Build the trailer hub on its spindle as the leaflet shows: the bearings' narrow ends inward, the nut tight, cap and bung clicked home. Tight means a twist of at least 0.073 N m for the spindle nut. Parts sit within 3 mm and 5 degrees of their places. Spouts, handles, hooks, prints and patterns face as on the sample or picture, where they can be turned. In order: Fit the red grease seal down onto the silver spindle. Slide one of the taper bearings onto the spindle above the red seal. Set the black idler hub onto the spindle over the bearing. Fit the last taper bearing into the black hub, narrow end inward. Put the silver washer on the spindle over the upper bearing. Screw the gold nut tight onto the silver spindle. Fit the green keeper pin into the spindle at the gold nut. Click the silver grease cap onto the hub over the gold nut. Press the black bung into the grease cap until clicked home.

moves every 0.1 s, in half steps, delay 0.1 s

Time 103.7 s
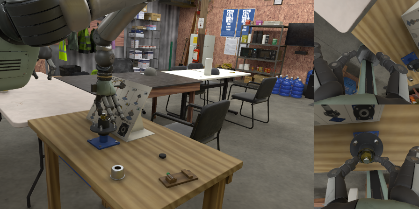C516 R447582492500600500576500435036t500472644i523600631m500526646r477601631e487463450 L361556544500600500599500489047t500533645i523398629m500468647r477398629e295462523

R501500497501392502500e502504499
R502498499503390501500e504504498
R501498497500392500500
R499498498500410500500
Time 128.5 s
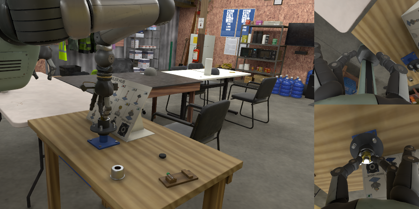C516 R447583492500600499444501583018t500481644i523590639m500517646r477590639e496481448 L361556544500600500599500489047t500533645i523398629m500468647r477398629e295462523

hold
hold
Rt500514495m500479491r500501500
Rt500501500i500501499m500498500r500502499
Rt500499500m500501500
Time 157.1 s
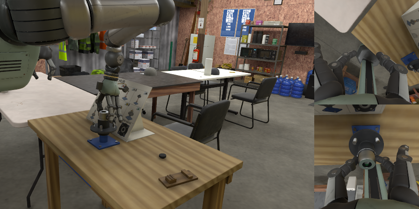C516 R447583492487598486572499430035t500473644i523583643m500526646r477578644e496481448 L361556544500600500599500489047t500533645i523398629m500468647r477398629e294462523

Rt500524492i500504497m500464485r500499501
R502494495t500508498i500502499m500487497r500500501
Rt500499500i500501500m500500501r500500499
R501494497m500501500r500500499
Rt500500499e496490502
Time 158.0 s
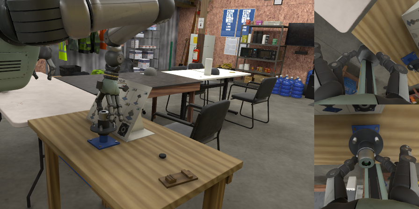C516 R447582492487598486572499430043t500469644i523585642m500529646r477581643e496480448 L361556544500600500599500489047t500533645i523398629m500468647r477398629e294462523

Ri500513491r500513492
R501496497t500499500i500509493m500501500r500512492
R501484497r500510493
R501466497i500505496r500507495
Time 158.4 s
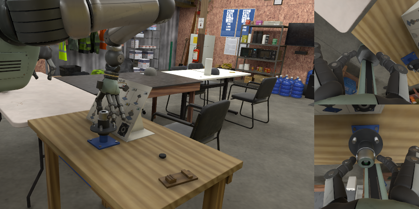C516 R447581492487598486572499430051t500465644i523598633m500533646r477596635e496480448 L361556544500600500599500489047t500533645i523398629m500468647r477398629e294462523

R505440496r500505496
R514420492500502500500
R539432483499510498500i500502498
R562458473500518496500i500502498r500501499e521456452
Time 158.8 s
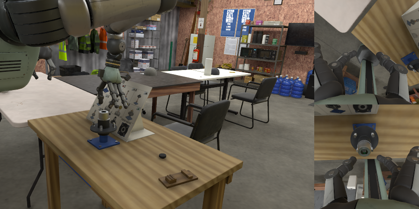C516 R450568491487598486571500429050t500465644i523601631m500533646r477602630e497473444 L361556544500600500599500489047t500533645i523398629m500468647r477398629e294462523

R575502467501528493500e527478451
R575538467502536490500i500503497e532514458
R572562469502536490500
R568568471502536490500
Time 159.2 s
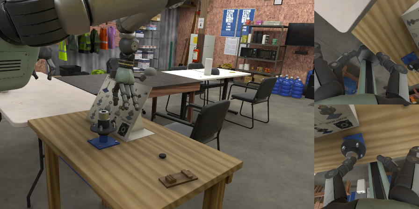C516 R466571485490599490552497415050t500465644i523600631m500533646r477602629e503469433 L361556544500600500599500489047t500533645i523398629m500468647r477398629e295462523

R565566470502536490500e532550464
R567564469502536490500
R571562467505536491500
R573558468505536491500
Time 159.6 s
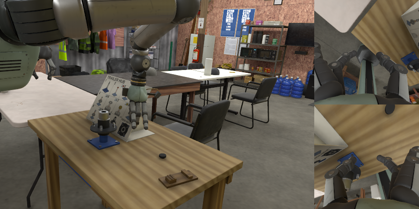C516 R481585479494600494527496404050t500465644i523600631m500533646r477602629e511479424 L361556544500600500599500489047t500533645i523398629m500468647r477398629e294462523

R577552467506534493500
R581548465504532494500
R580542468504526494500
R578534468504522494500
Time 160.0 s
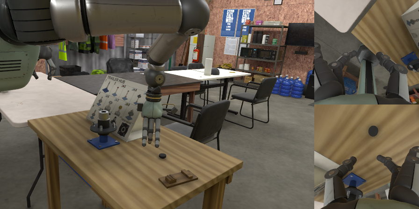C516 R498597472498600498502498400050t500465644i523600631m500533646r477602629e516487413 L361556544500600500599500489047t500533645i523398629m500468647r477398629e294462523

R559524475503516497500
R536512482
R516504491502502499500
hold
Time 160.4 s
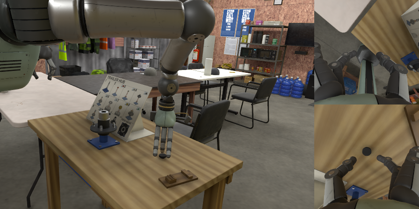C516 R509602467499600500493500400050t500465644i523600631m500533646r477602629e518491406 L362556544500600500599500489047t500533645i523398629m500468647r477398629e294462523

hold
hold
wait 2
R498498501
hold
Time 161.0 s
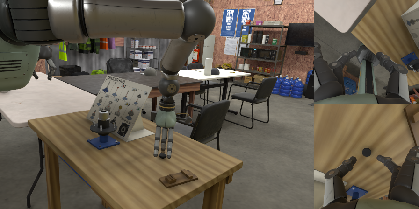C516 R509602467499600500492500400050t500465644i523600631m500533646r477602629e518491405 L362556544500600500599500489047t500533645i523398629m500468647r477398629e295462523

hold
R497498499
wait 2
R499510498499500498500t500503500i500502498m500497500
R498522496t500504500m500495500e501520506
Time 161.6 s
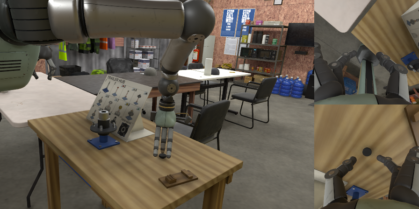C516 R509602467500600500492500400050t500465644i523600631m500533646r477602629e518491405 L362556544500600500599500489047t500533645i523398629m500468647r477398629e295462523

R498526494e501530502
R500526496t500504500m500495500e502526504
R499524498t500504500m500495500
R499518498t500504500
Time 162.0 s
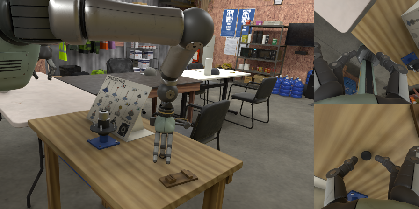C516 R509608467500600500492500400041t500469644i523600632m500528646r477602629e518495406 L362556544500600500599500489047t500533645i523398629m500468647r477398629e295462523

R499510498t500504500m500496500
Rt500504500m500496500
Rt500504500m500496500
Rt500504500m500496500
Rt500504500m500496500
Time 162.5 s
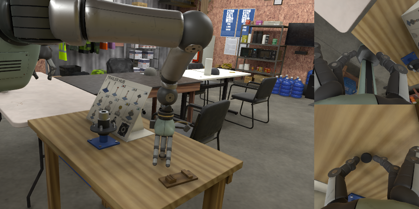C516 R509610467500600500492500400030t500475644i523600632m500522646r477602629e518497406 L362556544500600500599500489047t500533645i523398629m500468647r477398629e294462523

Rt500504500m500496500
Rt500499500m500500501
Rt500503499i500502498m500493498r500499501
Rt500508497i500499501m500485494r500494505
Rt500512496i500496504m500481492
Rt500512496i500494505m500483493r500494505
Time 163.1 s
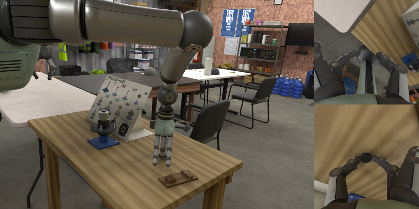C516 R509610467500600500492500400024t500477644i523599633m500518646r477601631e518497406 L361556544500600500599500489047t500533645i523398629m500468647r477398629e294462523

Rt500513496i500493505r500494505
Ri500494505r500493505
Rr500493505
R499496498i500496502r500494504
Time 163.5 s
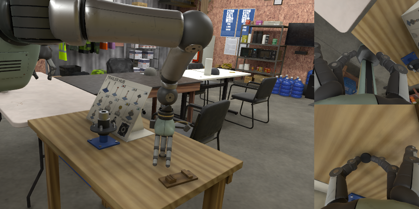C516 R509610467500600500492500400022t500477644i523592638m500517645r477594637e518497406 L361556544500600500599500489047t500533645i523398629m500468647r477398629e294462523

R497484499i500498501r500494504
R492466501
R473444507
R453430516
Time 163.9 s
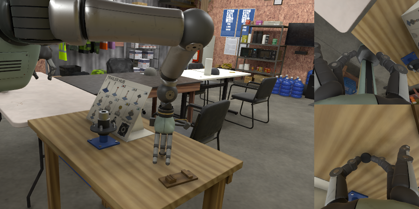C516 R509607467500600500492500400022t500478644i523585643m500517645r477586642e518495405 L362556544500600500599500489047t500533645i523398629m500468647r477398629e294462523

R439426524502500499500
R431428526
R431430526
R429430527503500501500e486462539
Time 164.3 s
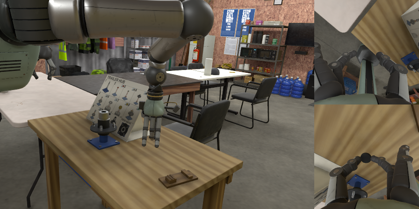C516 R496591472501600501492501400022t500478644i523584643m500517645r477585642e517489408 L361556544500600500599500489047t500533645i523398629m500468647r477398629e295462523

R429432527e484458539
R428432525503500501500e478446544
R424440526503500501500e472450551
R417450529503500501500e467448556
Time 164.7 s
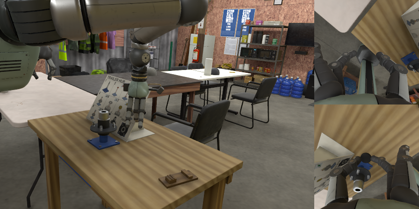C516 R481576478501600503492503400022t500478644i523584643m500517645r477585642e513479416 L361556544500600500599500489047t500533645i523398629m500468647r477398629e295462523

R411464532503500501500e459454566
R410476533e457470571
R407494532503500501500e456490574
R411506532
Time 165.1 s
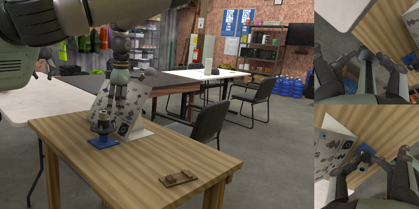C516 R462568485501600505492505400022t500478644i523584643m500517645r477585642e505470430 L361556544500600500599500489047t500533645i523398629m500468647r477398629e295462523

R433512522
R458510514
R483504505
hold
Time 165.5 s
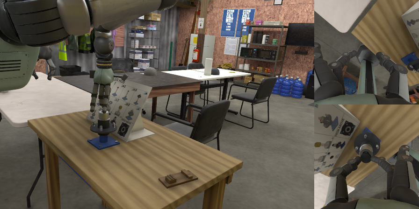C516 R447570491501600506492506401022t500478644i523584643m500517645r477585642e497470443 L361556544500600500599500489047t500533645i523398629m500468647r477398629e295462523

hold
hold
hold
hold
R501500497
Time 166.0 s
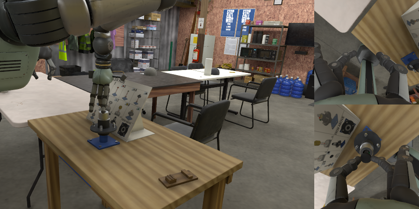C516 R446570491501600506492506401022t500478644i523584643m500517645r477585642e497471443 L361556544500600500599500489047t500533645i523398629m500468647r477398629e294462523

R502500495502500499500
hold
R501498497
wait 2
R499510498504500498500
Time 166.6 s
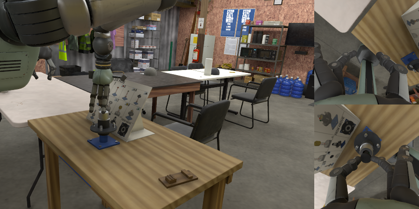C516 R447570491501600506492507401022t500478644i523584643m500517645r477585642e497471443 L361556544500600500599500489047t500533645i523398629m500468647r477398629e294462523

R499520498508500499500
R499522498
R501518497
R501510497
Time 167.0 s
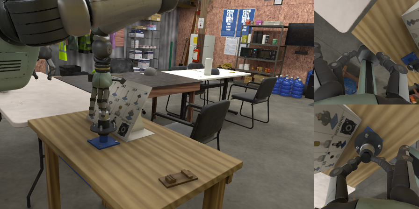C516 R447574491502599510492510401022t500478644i523584643m500517645r477585642e498473443 L361556544500600500599500489047t500533645i523398629m500468647r477398629e294462523

Rm500485495
hold
hold
Rt500508498i500505496m500491497r500501499
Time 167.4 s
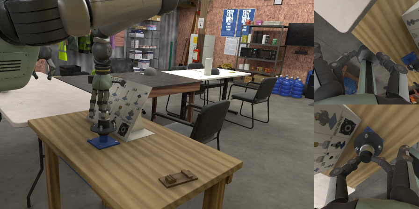C516 R447575491502599510492510401022t500478644i523584643m500517646r477585642e498474443 L361556544500600500599500489047t500533645i523398629m500468647r477398629e294462523

Rt500486504m500512504r500505496
Rt500453501i500512492m500543504r500512492
Rt500427485i500515489m500575489r500514490
R500504496i500516487r500513489
Rt500459482i500510491m500542484r500507493
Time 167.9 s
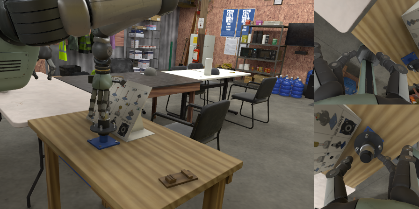C516 R447575491502600510492510401092t500443648i523591638m500552651r477596635e498474443 L361556544500600500599500489047t500533645i523398629m500468647r477398629e295462523

Rt500477485i500507493m500519488r500500499
Rt500487490m500513490
hold
Ri500505495r500507493
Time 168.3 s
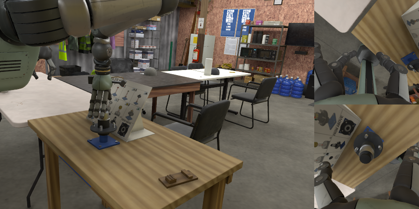C516 R447575491502600510492510401126t500402630i523597634m500597633r477595635e498474444 L361556544500600500599500489047t500533645i523398629m500468647r477398629e294462523

Ri500505495
R501502497
R506516498497500499500r500506494
R510538498491500500500i500505495r500500499
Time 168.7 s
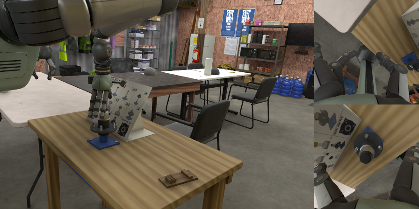C516 R447576491502600510492510401126t500397625i523598633m500601630r477597634e498474444 L361556544500600500599500489047t500533645i523398629m500468647r477398629e294462523

R513560499487500501500r500505495
R515576500485500500500r500500499e485544531
R510572498r500507493e485542526
R503560497r500506494e495538513
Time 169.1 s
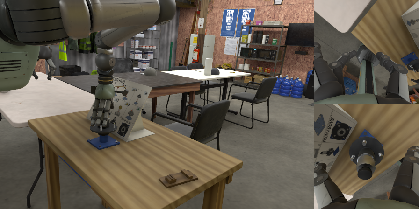C516 R449588492502600501492501400126t500397625i523598633m500601630r477596635e496481448 L361556544500600500599500489047t500533645i523398629m500468647r477398629e295462523

R500542496r500507493e497530508
R501528497
R501524497r500500499
R501524497r500505495
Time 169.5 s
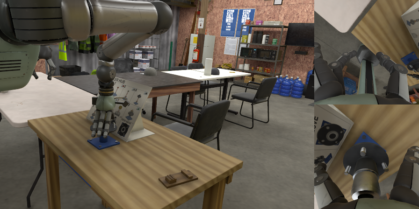C516 R450598491502600500492500400126t500397625i523598633m500601630r477598633e495488450 L361556544500600500599500488047t500533645i523398629m500468647r477398629e294462523

R501526497r500500499
R502530499r500506494
R504530498r500506494
Rr500507493
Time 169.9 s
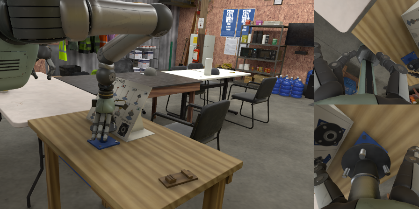C516 R449600492501600502492502400126t500397625i523598633m500601630r477595635e495490450 L361556543500600500599500489047t500533645i523398629m500468647r477398629e295462523

hold
R502524495
R502520495r500500499
R502506495r500505495
R502482495r500500499
